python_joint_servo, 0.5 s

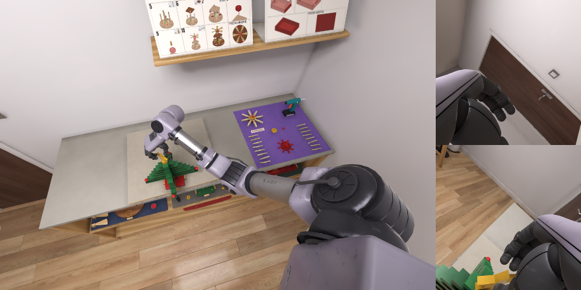R joints 32 9 81 37 -90 -48, 605 -260 319, 1 -2 -100, 61 79 -1, 26, tips 15 27 124, 22 67 125, 5 67 125, -11 40 66, -27 38 59. L joints -14 9 135 0 -40 0, 478 295 445, 69 8 -72, -73 12 -68, 42, tips 15 -18 124, 23 -76 125, 5 -75 125, -13 -76 122, -34 -76 109. Torso joints 745. Base. Head -60 58. Camera 194 -60 994, 27 -46 -84, -87 -50 0
right.servo_j([0.562, 0.166, 1.419, 0.644, -1.564, -0.845])
right.gripper.move(0.026)
right.move_thumb(0.015, 0.027, 0.124)
right.move_index(0.022, 0.067, 0.125)
right.move_middle(0.005, 0.067, 0.125)
right.move_ring(-0.011, 0.040, 0.066)
right.move_little(-0.027, 0.038, 0.059)
left.servo_j([-0.248, 0.151, 2.351, -0.002, -0.704, 0.003])
left.gripper.move(0.042)
left.move_thumb(0.015, -0.018, 0.124)
left.move_index(0.023, -0.076, 0.125)
left.move_middle(0.005, -0.075, 0.125)
left.move_ring(-0.013, -0.076, 0.122)
left.move_little(-0.034, -0.076, 0.109)
torso.move(0.745)
base.move(0.000, 0.000, 0.000)
head.move(-1.051, 1.006)

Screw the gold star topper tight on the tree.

right.servo_j([0.750, 0.177, 1.059, 0.790, -1.734, -1.388])
right.gripper.move(0.013)
right.move_thumb(0.016, 0.038, 0.122)
right.move_index(0.022, 0.062, 0.124)
right.move_middle(0.005, 0.063, 0.124)
right.move_ring(-0.011, 0.040, 0.065)
right.move_little(-0.027, 0.038, 0.058)
left.servo_j([-0.248, 0.150, 2.351, -0.002, -0.705, 0.003])
left.move_index(0.023, -0.075, 0.125)
left.move_ring(-0.014, -0.076, 0.122)
